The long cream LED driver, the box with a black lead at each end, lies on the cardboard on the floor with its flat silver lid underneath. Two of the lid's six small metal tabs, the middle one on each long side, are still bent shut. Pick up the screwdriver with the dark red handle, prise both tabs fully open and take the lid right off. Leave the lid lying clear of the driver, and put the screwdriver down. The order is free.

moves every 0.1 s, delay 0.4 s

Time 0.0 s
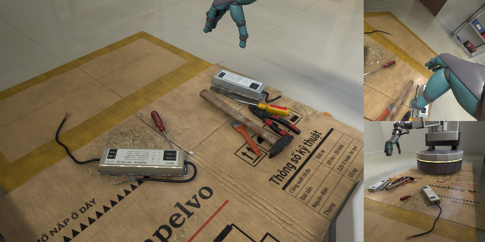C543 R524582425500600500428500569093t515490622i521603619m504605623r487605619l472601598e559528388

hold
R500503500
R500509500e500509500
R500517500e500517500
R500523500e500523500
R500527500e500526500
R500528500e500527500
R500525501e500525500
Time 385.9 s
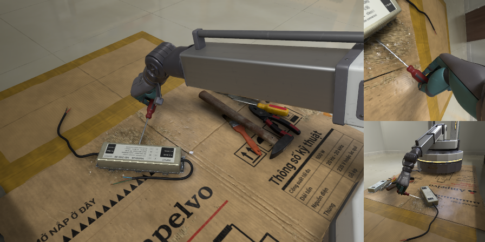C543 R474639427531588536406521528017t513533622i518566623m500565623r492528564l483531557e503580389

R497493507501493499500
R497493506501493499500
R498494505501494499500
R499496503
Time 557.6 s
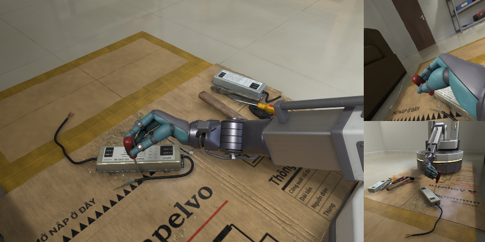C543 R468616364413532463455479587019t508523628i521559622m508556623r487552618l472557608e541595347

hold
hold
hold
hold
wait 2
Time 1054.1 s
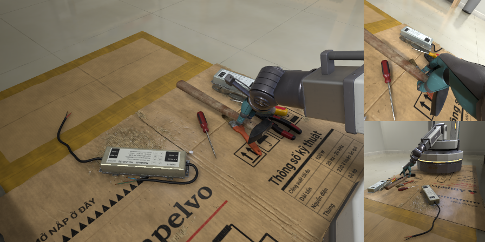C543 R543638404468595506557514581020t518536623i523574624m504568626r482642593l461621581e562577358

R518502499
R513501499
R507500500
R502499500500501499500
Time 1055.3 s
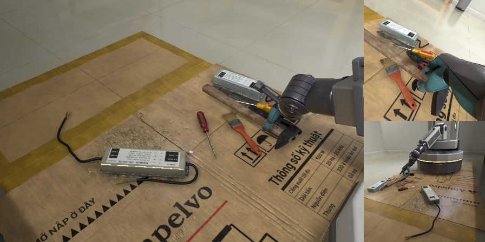C543 R560641403470595507560513579020t518536623i523574624m504568626r482642593l461621581e573579357

R500505500500500499500
R500507500501500498500
R500507499501500498500
R500507499501500498500
R499506499501500498500
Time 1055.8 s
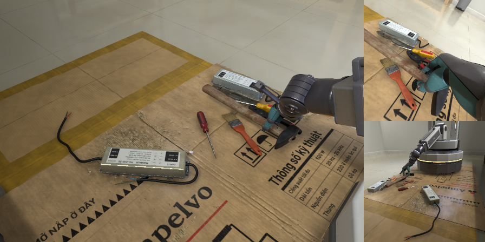C543 R560642403470595507560513579020t518536623i523574624m504568626r482642593l461621581e572580357

R499506500501500498500
R500507500501500498500
R500507499501500498500
R500506499501500498500
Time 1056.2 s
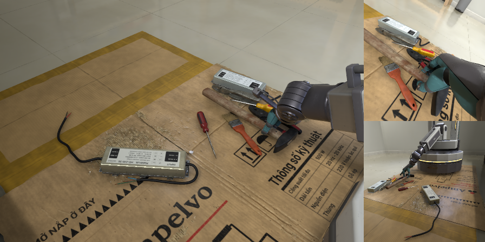C543 R560646403473596509561510579020t518536623i523574624m504568626r482642593l461621581e571584356

R500506500501500498500
R500506500501500498500
R499504499
hold
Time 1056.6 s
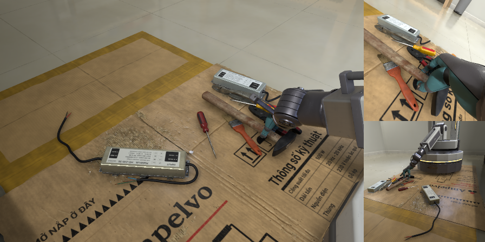C543 R559649402475596510561507579020t518536623i523574624m504568626r482642593l461621581e570587356

hold
hold
hold
hold
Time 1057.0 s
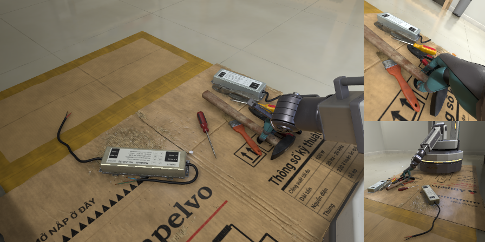C543 R559651402477597512561505579021t518536623i523574624m504568626r482642593l461621581e569589355

R501501500
R501503500
hold
hold
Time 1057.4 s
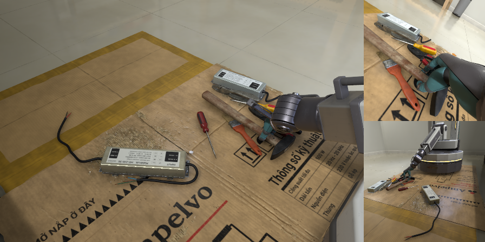C543 R559651402477597511561505579021t518536623i523574624m504568626r482642593l461621581e569590355

Rt499501498i500499500m500505500
Rt498484500i500501500m500509499
Ri499501500m500508499
Ri499501500m500507499
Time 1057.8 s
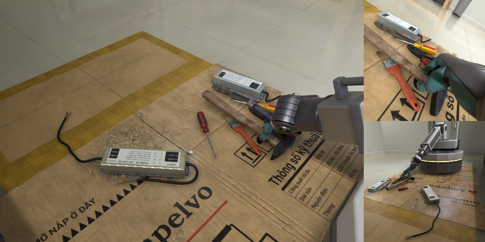C543 R559652402477597511561505579020t518536623i523574624m504568626r482642593l461621581e569590355

R500503500i499502500m500499500
Ri500501500m500497501
Ri500499500m500495501
Rm500492501
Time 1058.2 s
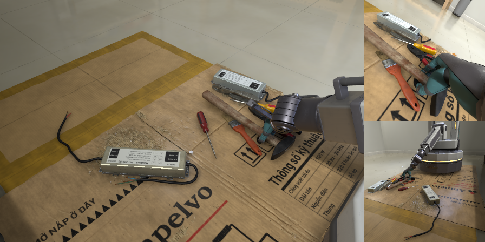C543 R559652402477597511561505579038t516523623i522575624m504576625r482642593l461621581e569590355

Rm500491500
Rm500490500
Ri501499500m500490498
Rm499493498
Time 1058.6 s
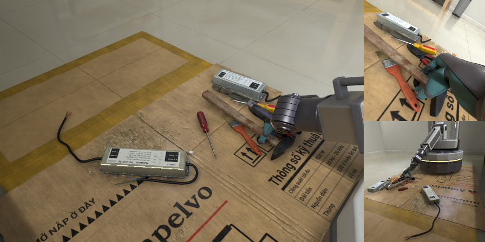C543 R560652402478597512561505579041t516520623i522576624m504576626r482642593l461621581e569590356

Rt499491500i499507500m499504500
Rt499495500m500513501
Rt499497499i498507499m501515501
Rt500500499i499507499m502517502
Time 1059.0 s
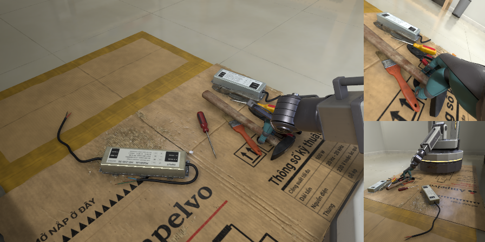C543 R560652402478597512561505579037t516520623i523574624m504568626r482642593l461621581e569590356

Rt500501499i500506499m502518501
Rm502518501
Rm500517500
Rm497512500
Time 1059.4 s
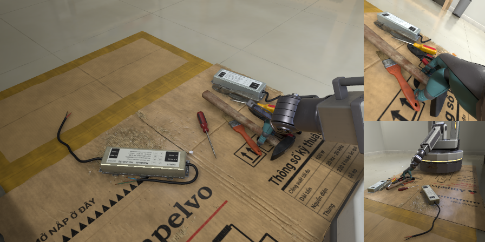C543 R559652402477597511561505579048t515515622i521582624m504574626r482642593l461621581e569590355

Rm494504501
Rm494499501
hold
hold
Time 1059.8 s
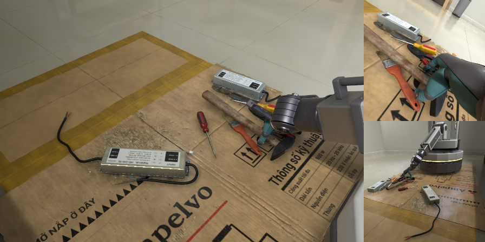C543 R559652402478597512561505579057t515516622i521587623m506588627r482642593l461621581e569591355

hold
Rt500499501
hold
hold
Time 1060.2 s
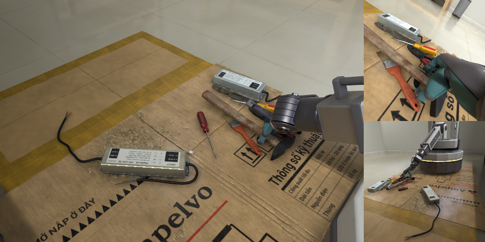C543 R559651402478597512561504579057t515516622i521587623m502588627r482642593l461621581e569591355

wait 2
R502495499
R504486498
R506476497
R507471496
R507472497
R506474497
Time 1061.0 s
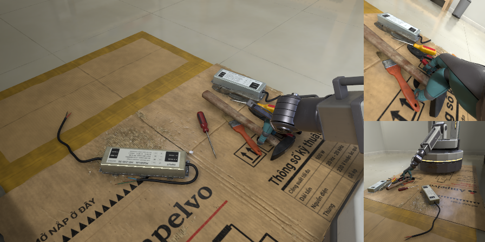C543 R560651402478597512561504579058t515515622i521587623m500588628r482642593l461621581e570588355

R504480499
R502489500
hold
hold
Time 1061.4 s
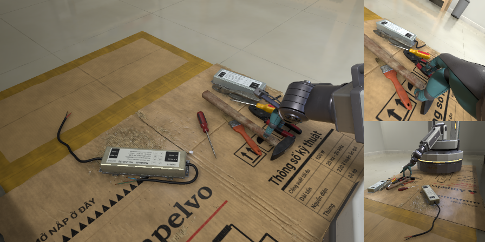C543 R563639401477597511561505579058t515515622i521587623m500588628r482642593l461621581e573577353

hold
hold
hold
R499500501
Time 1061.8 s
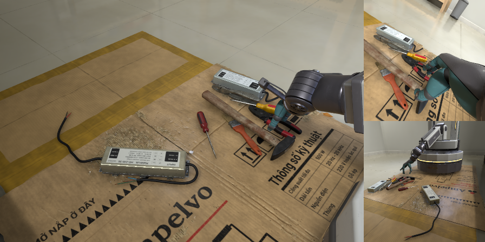C543 R563635401477597511561505579058t515515622i521587623m500588628r482642593l461621581e573574352

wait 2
R500500500
hold
Rt500496500i500502500m500505500r501492509l503496506
Rt500491500i500506499m502510498r503480518l506489512
Rt500488500i500507499m503512497r504478519l507487513
Rt500486500i500509498m503511497r503480514l506491509
Rt500486499i500509497m502508497r502489507l504492506
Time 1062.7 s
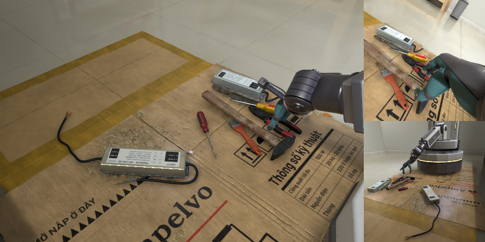C543 R563635401477597511561505579059t515514622i521587623m500589628r483640594l462620582e573574353

Rt500487499i500510497r501488506l503494504
Rr501491505l502495503
Rl501497502
Rt500498500r500496502
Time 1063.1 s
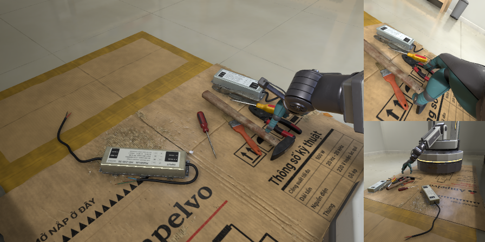C543 R563635401477597511561505579086t515499623i521597621m503602624r486616614l470607595e573574353

R499500500m501501500
R492498498499499499500r500499500
R483496495499497498500r500501500
R470493492500494498500r501500500
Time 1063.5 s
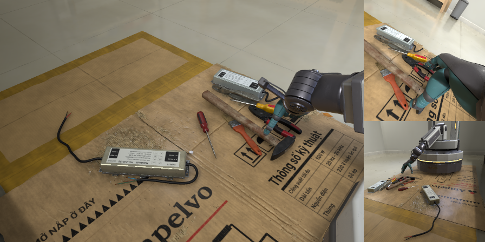C543 R563635401477597511561505579093t515491622i521604619m503604623r487607619l471602598e573574353

R459490490500492497500
R450488488499490497500r500499500
R445487487499489497500r500501500
R443487486499489497500r499500500
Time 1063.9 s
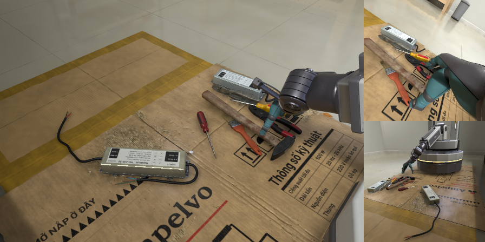C543 R557633399479597510558504582093t515490622i521604619m504605623r487606619l471602598e568573351

R443487486499489497500
R444490487499490497500r500499500
R446494488499490497500
R449499488499491497500
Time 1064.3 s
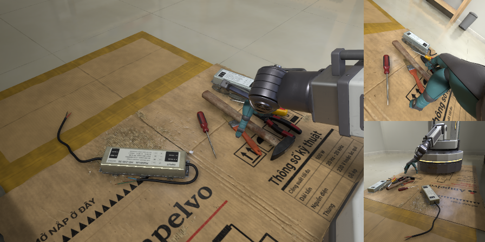C543 R535627394483598507545502589093t515490622i521604619m504605623r488606619l471602598e551569348

R450501489499491498500
R453505490500492498500
R455508490500492498500
R458511491499493498500
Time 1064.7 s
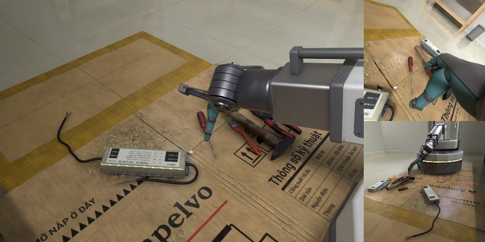C543 R512625388488599503533501594093t515490622i521604619m504605623r488605619l471602598e532567346

R459512491499494498500
R460513492499494499500
R460512492500493499500
R462512492500494499500
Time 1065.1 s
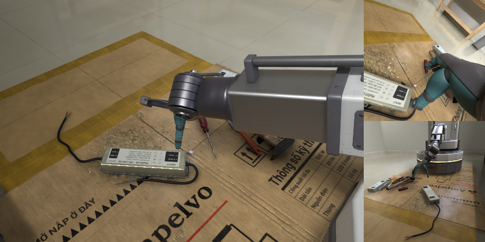C543 R493627384491600502522500598093t515490622i521604619m504605623r488605619l471602598e516570344

R464512492499494498500
R472509494499496499500
R481505496500497500500
R492502498
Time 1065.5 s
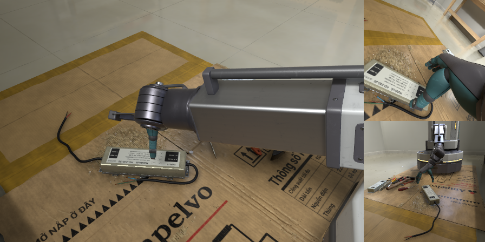C543 R477633381494600501513500599093t515490622i521604619m504605623r488605619l471602598e501575342

R498501500
hold
hold
R500500500
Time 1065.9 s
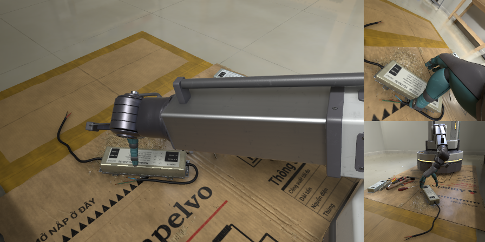C543 R468635379495600500509500600093t515490622i521604619m504605623r488605619l471602598e494578341

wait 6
R500506500t500504500i500497501m500497500r500497500l500498501
R500512500t500506500i500495502m500495500r500495500l500497502
R500515500i500496501r500495500
R500515500t500504500i500497501m500496500r500496500
R500515500t500506501m500499500l500498501
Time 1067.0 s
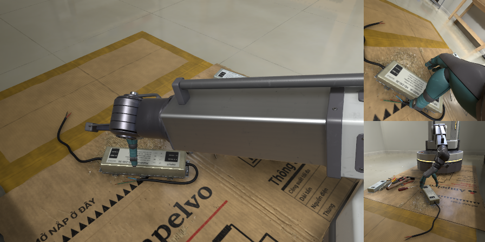C543 R468636379495600500509500600093t515491622i521603619m504605623r488605619l471601598e494578341

R500515500t500518501i500492502m500496500
R500515500t500499500i500499501m500498500
R500515500t500495499
R501515500t500491499
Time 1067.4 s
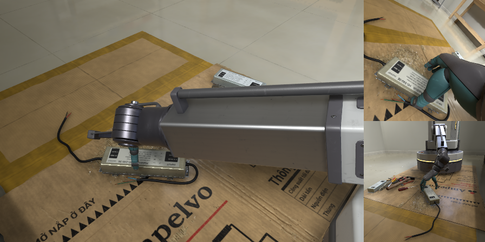C543 R468643379495600500509500600087t515497622i521599621m504600623r488599620l471598600e493584341

R501513500
R500507500t500499500
hold
hold
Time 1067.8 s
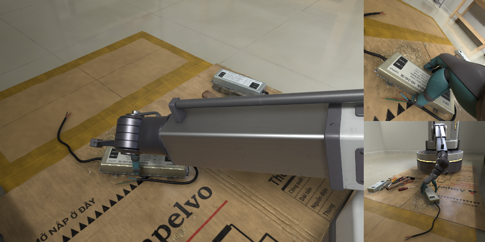C543 R468649379495600500509500600085t515498622i521597621m504598623r488598620l471597601e493589342

hold
hold
hold
R500499500
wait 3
Rt500503500i500497501m500497500r500497500
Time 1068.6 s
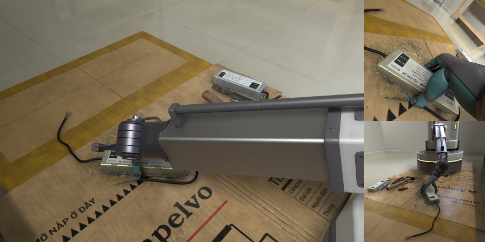C543 R468651379495600500509500600086t515497622i521597621m504598623r488598620l471597601e493591341

Rt500505500i500495501m500496500r500495500l500499501
Rm500496500
Rt500504500i500496501m500496500r500496500
Rt500504500i500497501m500496500r500495500l501497501
Rt500504500i500494501m500496500l501496502
Ri500494501m499495500r500496500l500497501
Rt500503500i500497501m499496500r500495500
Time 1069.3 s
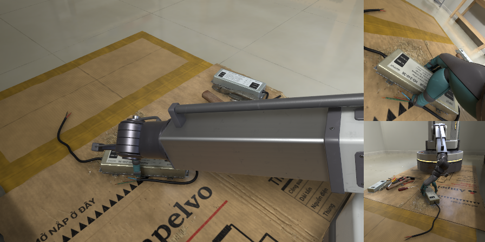C543 R468650379495600500509500600077t515501622i521592622m504593623r488593620l471596601e493591341

Rt500498500i500499500m500495500l500497501
Ri499500500m500495500r500495500l500496501
Rm500495500r500495500
Rt500508500i500496500m500498499r500497500l500498501
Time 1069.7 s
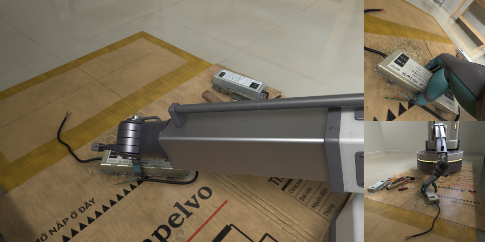C543 R468650379495600500509500600069t515504622i521589623m504588623r488588620l472593603e493591342

Rt501527497i500486501m500493499r500497500l500496502
Rt503544490i500477500m500488498r500494500l500495502
Rt504548487i499475499m500485497r500492500
Rt504548485i499473498m501482496
Rt504548485i499473498
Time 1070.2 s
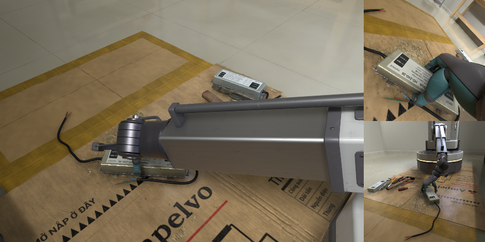C543 R468650379495600500509500600067t515505622i521587623m504585623r488585620l472589604e493591342

Rm501483497l501498501
Rt504549484
hold
hold
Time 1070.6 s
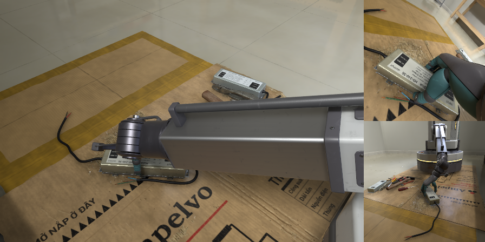C543 R468650379495600500508501600063t515507623i521585623m504584623r487584620l472585605e493590342

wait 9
R500498500
R500495500r501492499l499498501
R500492500
R499490500
R499488501
R500489501
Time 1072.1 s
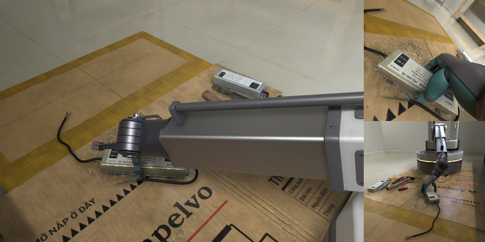C543 R468650379495600499508501600062t516507623i521585623m504584623r488584620l472585606e493590342

Rt501549483i500475498r500492499l501498500
R500491500
Rl501500500
Rl500503499
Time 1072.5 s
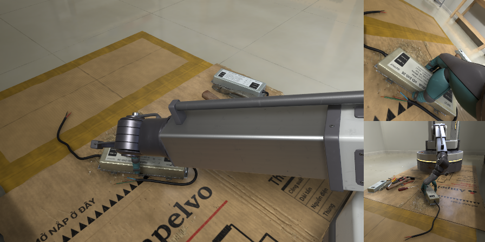C543 R468648379495600500509500600062t517507623i520584623m504583623r488583619l471584606e493588342

hold
Rt500549483m500484497l500501500
R500496500499500499500l500502499
hold
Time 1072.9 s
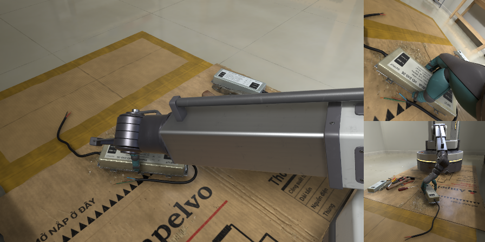C543 R468646379495600500509500600062t517507624i520584623m504583623r488583619l472584606e493587341

Rr501492500l500499500
R501496500
hold
Rt500549483l500502500
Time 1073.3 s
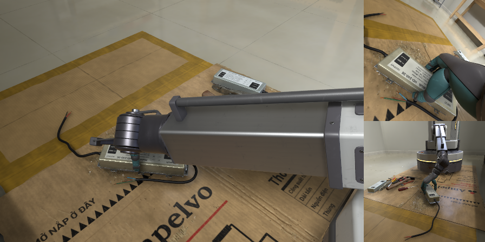C543 R468646379495600500509501600062t516507623i520584623m504584623r488583619l472586605e493587342

hold
R500496502
R499496507r500492499l500499500
R499496513
